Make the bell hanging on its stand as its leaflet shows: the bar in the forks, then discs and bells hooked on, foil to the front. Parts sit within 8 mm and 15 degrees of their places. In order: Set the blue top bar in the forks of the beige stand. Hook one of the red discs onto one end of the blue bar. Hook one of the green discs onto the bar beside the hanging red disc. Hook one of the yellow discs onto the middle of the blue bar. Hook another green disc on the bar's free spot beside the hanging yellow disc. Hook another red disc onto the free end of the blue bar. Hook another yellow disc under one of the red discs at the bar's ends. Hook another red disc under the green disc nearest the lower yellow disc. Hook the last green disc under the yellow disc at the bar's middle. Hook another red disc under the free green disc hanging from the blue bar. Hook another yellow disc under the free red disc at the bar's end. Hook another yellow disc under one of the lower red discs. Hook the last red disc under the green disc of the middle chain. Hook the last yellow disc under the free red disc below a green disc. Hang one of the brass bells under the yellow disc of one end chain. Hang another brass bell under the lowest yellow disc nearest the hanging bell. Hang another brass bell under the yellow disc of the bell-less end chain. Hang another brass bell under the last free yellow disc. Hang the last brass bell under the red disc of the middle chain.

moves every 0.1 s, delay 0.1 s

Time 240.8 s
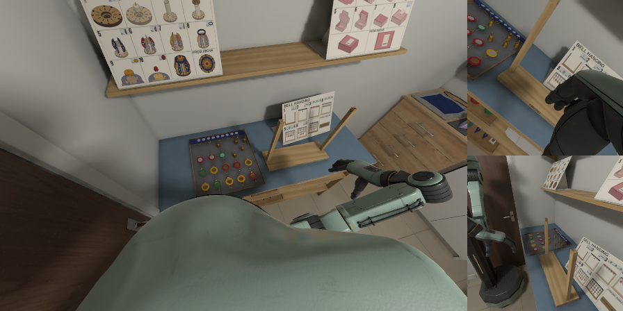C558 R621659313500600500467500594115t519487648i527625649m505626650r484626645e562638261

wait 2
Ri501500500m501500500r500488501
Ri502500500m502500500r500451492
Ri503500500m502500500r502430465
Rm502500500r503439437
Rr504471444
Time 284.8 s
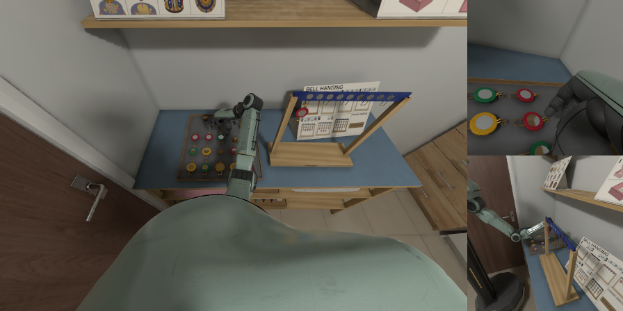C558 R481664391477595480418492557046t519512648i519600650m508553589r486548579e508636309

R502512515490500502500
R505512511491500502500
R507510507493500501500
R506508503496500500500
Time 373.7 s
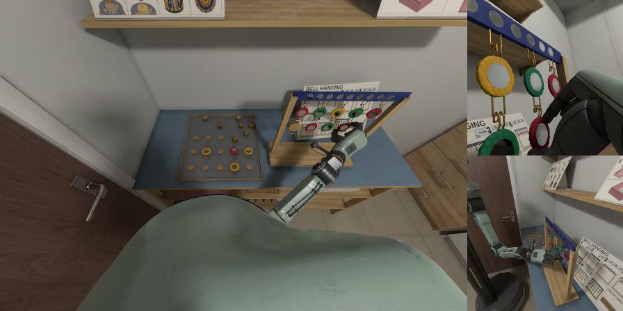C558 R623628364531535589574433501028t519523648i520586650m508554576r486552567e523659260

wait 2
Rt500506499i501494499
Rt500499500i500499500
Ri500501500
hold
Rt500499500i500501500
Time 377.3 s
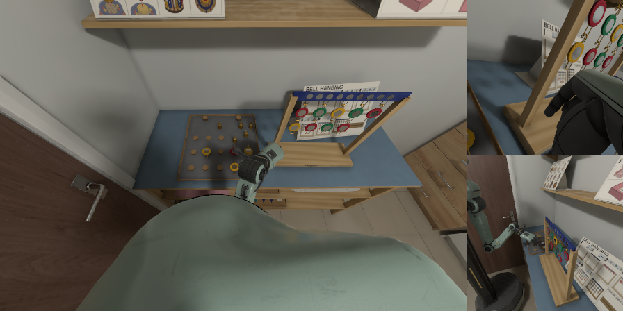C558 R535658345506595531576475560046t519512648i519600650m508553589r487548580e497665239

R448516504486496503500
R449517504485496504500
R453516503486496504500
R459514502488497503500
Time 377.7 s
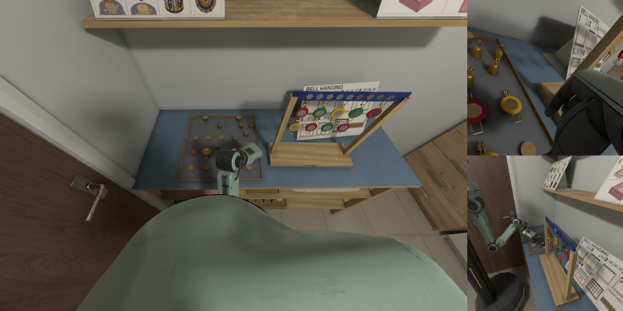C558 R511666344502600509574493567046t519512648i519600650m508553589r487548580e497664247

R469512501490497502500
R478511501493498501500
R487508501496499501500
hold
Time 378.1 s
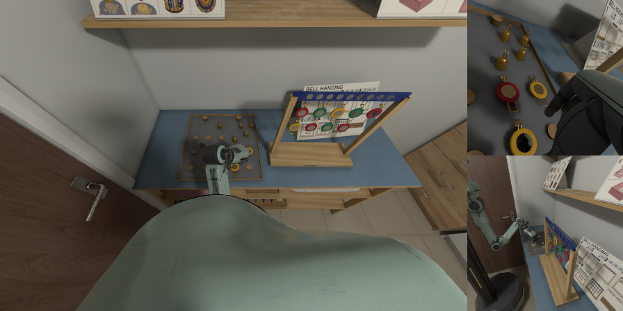C558 R503670344501600500572499569046t519512648i519600650m508553589r487548580e495664251

hold
R500500500
hold
R500506500t500504500i500496500
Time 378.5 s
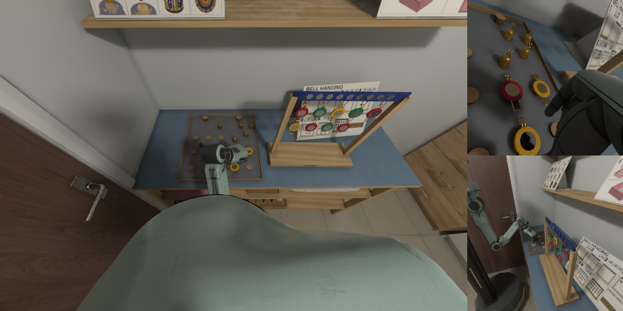C558 R502670344500600500572500569046t519512648i519600650m508553589r487548580e495664252

R500516500t500506500i500495500
R500522500i500495500
R499521500t500505500i500495500
R499516500t500504500i500495500
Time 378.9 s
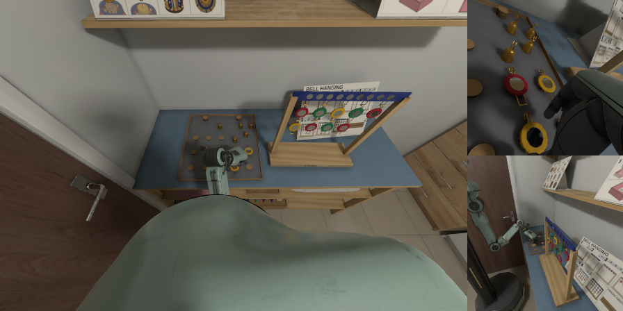C558 R502678344500600500572500569037t520518649i519595650m508553589r487548580e496664247

R500510500t500504500i500495500
R500506500t500503500i500495500
Rt500503500i500495500
Rt500503500i500495500
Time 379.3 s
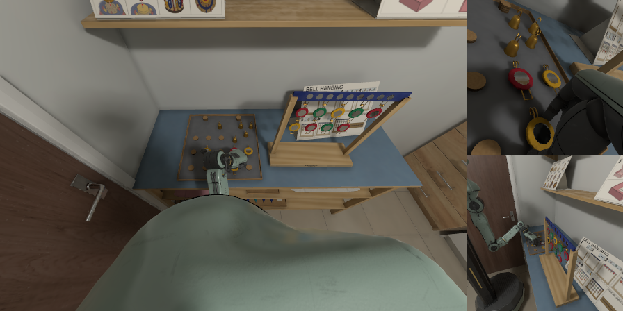C558 R502681345500600500572500569029t519522649i519589650m508553589r487548580e496664245

Rt500504500i500495500
Rt500502500i500497500
Rt501506499i501493499m500500498r500500498
Rt501510498i502489498m500500496r500500496
R501495500
R501484500t501511499i502487498m500500496r500500496
R511476501503500500500m500500496r500500497
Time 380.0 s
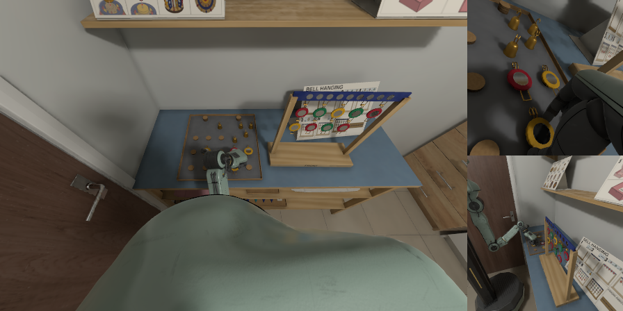C558 R503677344500600501572499569027t520524648i520587650m508553584r487549575e496664247

R528475502508500500500i501488498m500500496r500500497
R540478501511500501500t501512498i501489498m500500496r500501497
R544480498512499501500
R544482496512499501500m500500496r500501497
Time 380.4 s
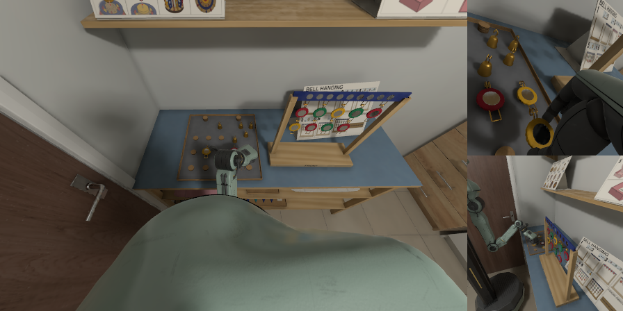C558 R518668345498599515571491569027t520524649i520586650m508553580r487549572e497665243

R541483495511499501500
R539484494510498501500m500501497r500501497
R538484495511498501500
R538484495512499501500
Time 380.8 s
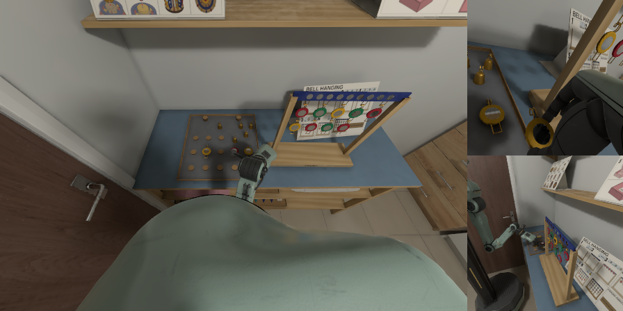C558 R536660344495595530570482569028t520524649i520586650m508554576r486550569e497665238

R539485495511500500500r500501499
R540485495512500500500
R541485496513501500500
R545485497514502500500
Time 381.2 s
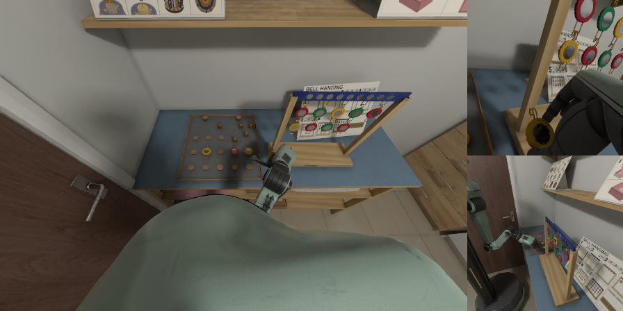C558 R553653343493588547570470565028t520524649i520586650m508554576r486551568e497665238

R549485498515502500500
R551487499516502500500
R551487499517503499500
R551488499518503499500
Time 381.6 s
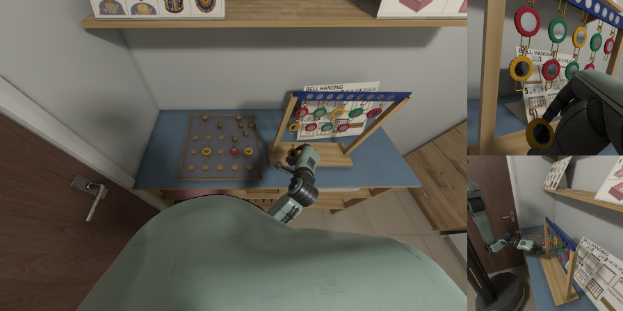C558 R578646343495572569571454553028t520524649i520586650m508554576r486551568e501664242

R550488500519503499500
R549489501519504499500
R548489503519504499500
R546489504518503499500
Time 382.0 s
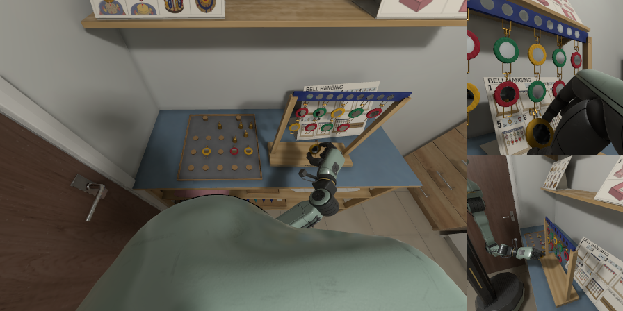C558 R598640344498552585573442537028t520524649i520586650m508554576r486551568e510664246

R542490505517502498500
R540491506517502498500
R538491507516502499500
R537491508515502500500
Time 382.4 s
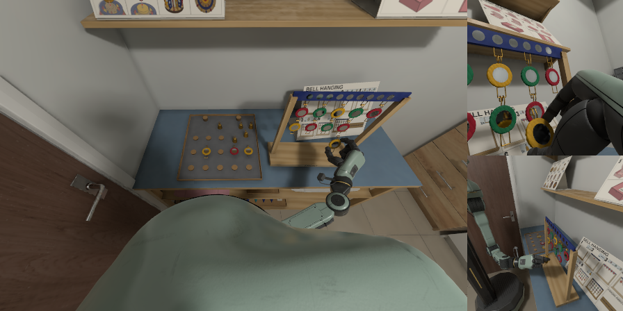C558 R617634347501529596572433519028t520524649i520586650m508554576r486551568e522661250

R537491511514501500500
R537490513513501500500
R535489515512501500500
R532490516511500501500
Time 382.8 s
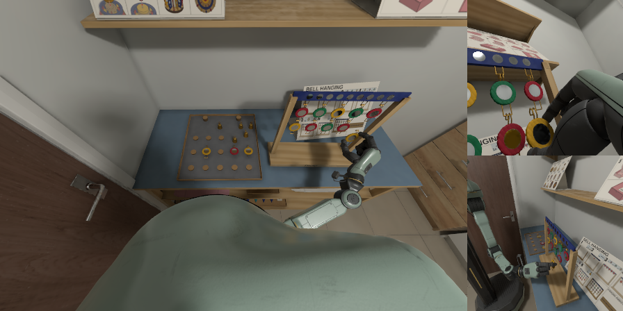C558 R633629352502509600572431505028t520524649i520586650m508554576r486551568e536655257

R525492515508500501500
R516494514505500501500
R508496510503500501500
R502498505
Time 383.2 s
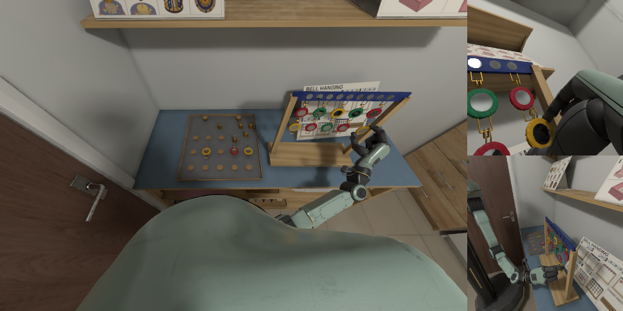C558 R641626358501499600573432499028t520524649i520586650m508554576r486551568e545649263

hold
hold
hold
R501499504499501500500
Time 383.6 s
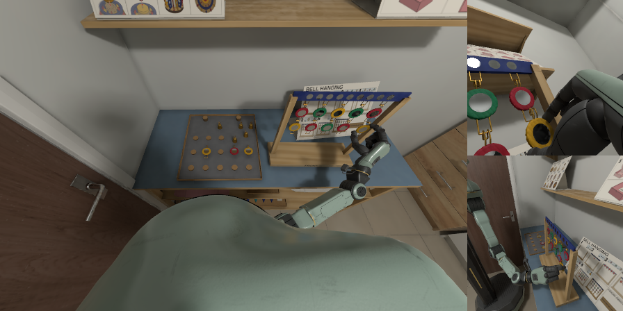C558 R641626359501499600573432499028t520524649i520586650m508554576r486551568e545649263

R502499509
R501499510499501500500
R500501508
R500501505
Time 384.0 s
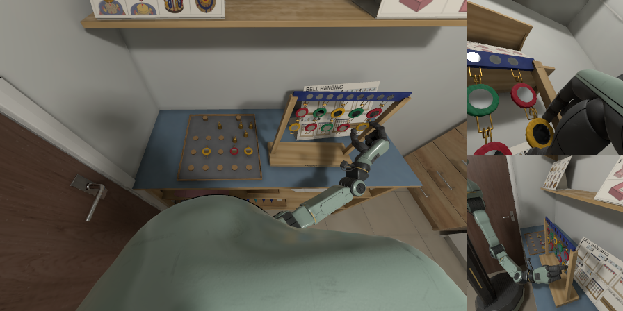C558 R642626362502501600573432499028t520524649i520586650m508554576r486551568e546648265

R500501503
R500504502
R500506501
R500505500
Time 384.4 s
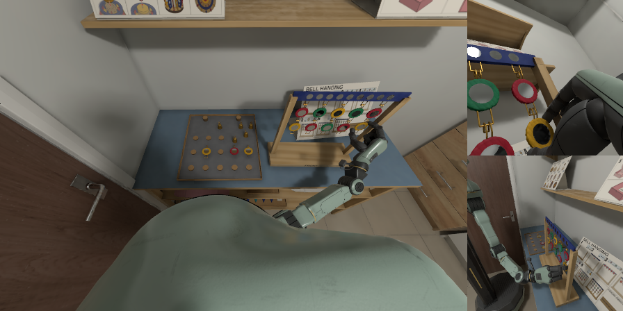C558 R642628363502501600573432499028t520524649i520586650m508554576r486551568e546648266

R500504499
hold
R499501500
hold
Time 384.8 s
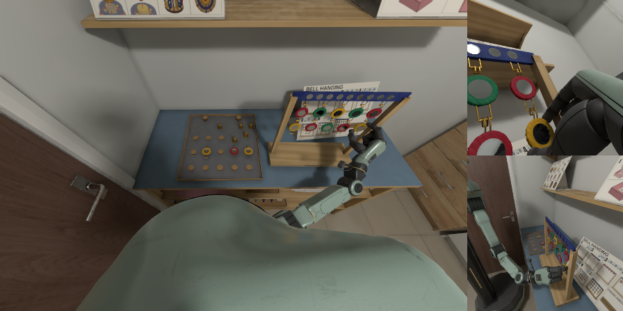C558 R642629363502501600573432499028t520524649i520586650m508554576r486551568e546648266

hold
Rt500509499i501492499
Rt500503500i500497500
Rt500499500i500501500
hold
Rt500499500
Ri500501500
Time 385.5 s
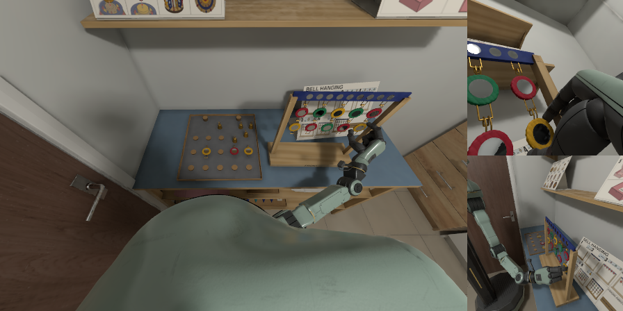C558 R642629363502501600573432499031t519522649i519588650m508554576r486551568e546648266

Rt500497500i500503500
Rt500494500i500508500m500499504r500499503
Rt500491500i500510500m500498508r500498507
Ri500509500m500498509r500497508
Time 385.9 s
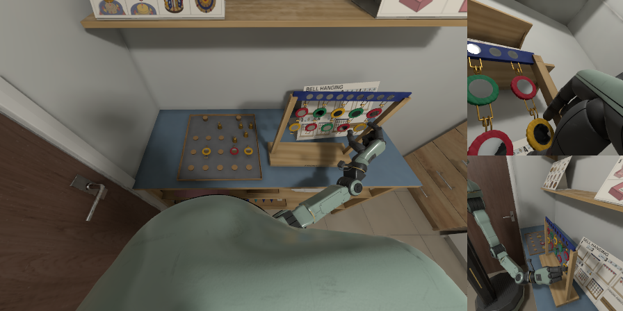C558 R642629363502501600573432499039t519516649i519595650m508553580r487550571e546648266

Ri500505500m500500507r500498508
Rm499501505
R500500499m499501504r500500503
Rr500500502
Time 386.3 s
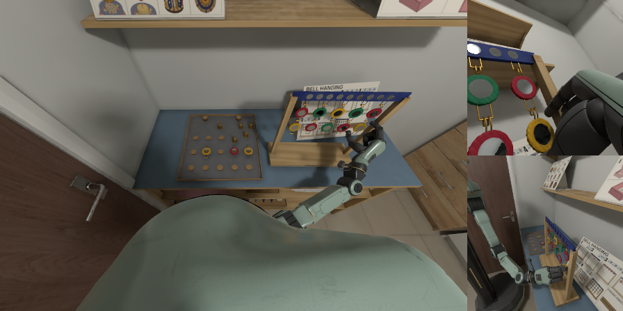C558 R642629363502501600573432499046t519512649i519600650m508553588r487548579e546648266

R500500498
R500500491
R497500483500499500500
R483503481498495497500
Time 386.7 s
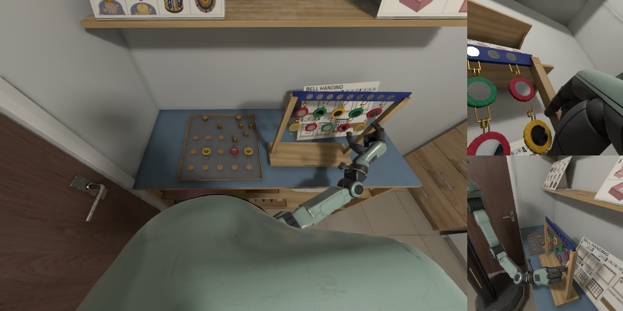C558 R641629359502501600573432499046t519512649i519600650m507553589r487548580e545649263

R469506483495491494500
R459508484493489493500
R455508483493487493500
R453508484493486493500
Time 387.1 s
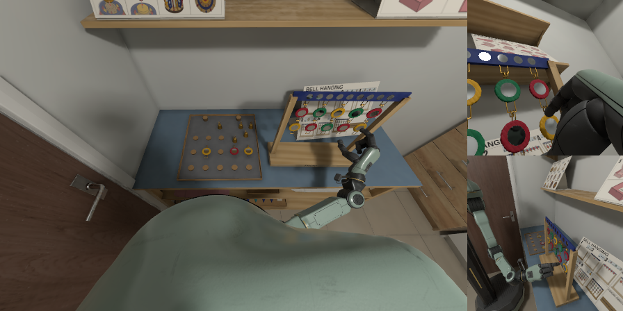C558 R624633352487511599565426516046t519512649i519600650m507553589r487548580e537655256

R453508484492485492500
R452508486492485492500
R452508488492485493500
R451508490492485493500
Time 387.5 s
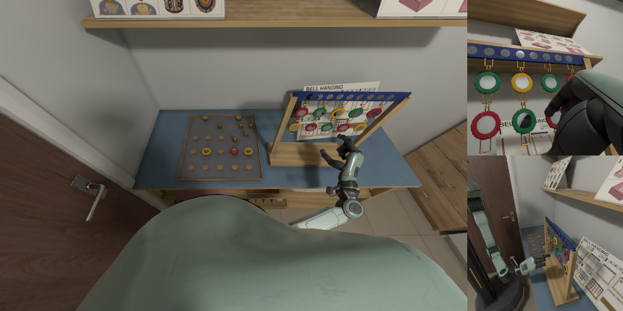C558 R603637345470525592551423538046t519512649i519600650m507553589r487548580e529659251

R450508492492484493500
R450508494492484493500
R450508497492484492500
R449509501492484492500
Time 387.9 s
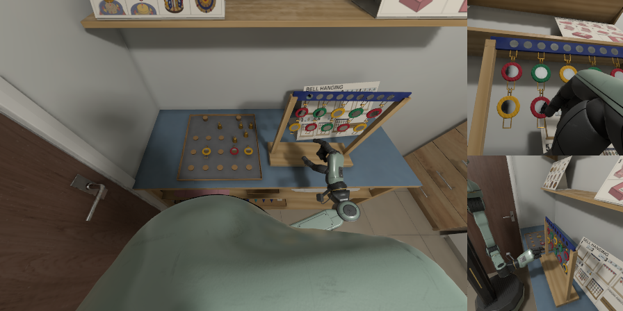C558 R580641342455540580532424556046t519512649i519600650m507553589r487548580e522661249

R449509503492485493500
R449509505492485493500
R449509507492485493500
R450509509491485493500
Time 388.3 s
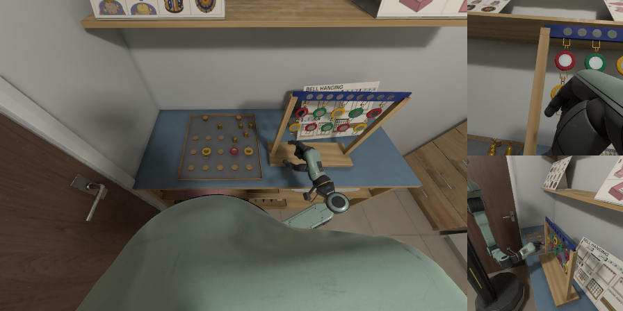C558 R555647343444556560507431572046t519512649i519600650m507553589r487548580e517662249

R449509510491485493500
R449509512491485493500
R449510512491485493500
R449509513492485493500
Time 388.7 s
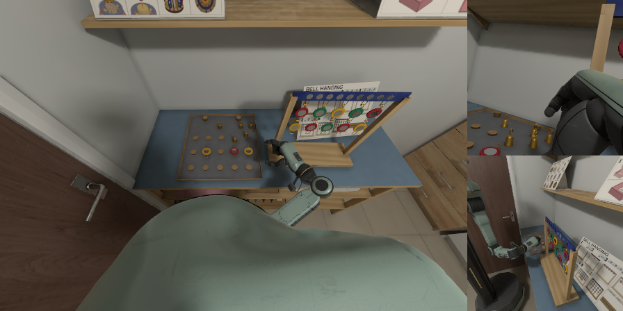C558 R535652347440568541486440579046t519512649i519600650m507553589r487548580e514662252

R449508514492486493500
R449509515491486493500
R449509516491486492500
R449509517491486492500
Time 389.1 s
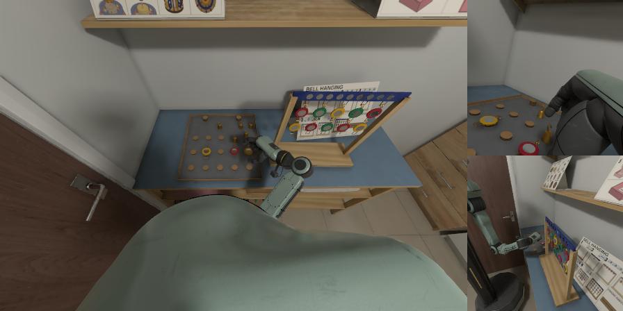C558 R513656352442579518463455581046t519512649i519600650m507553589r487548580e512662258

R450509518491486493500
R450509520491486493500
R451509521491486493500
R452510522491486492500
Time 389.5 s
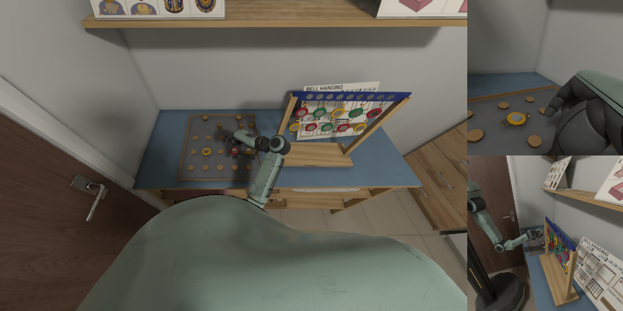C558 R491661359450587494442472576046t519512649i519600650m507553589r487548580e511659271

R453510522491487492500
R455510520491487493500
R458510519492487493500
R464509516493489494500
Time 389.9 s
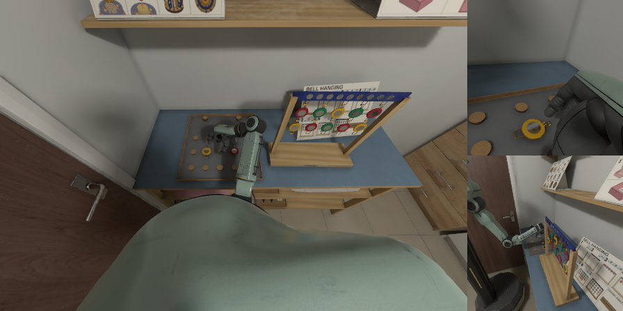C558 R473666367464589472425490566046t519512649i519600650m507553589r487548580e506652288

R471509512495491495500
R479508508496493496500
R486507505497496497500
R493504502
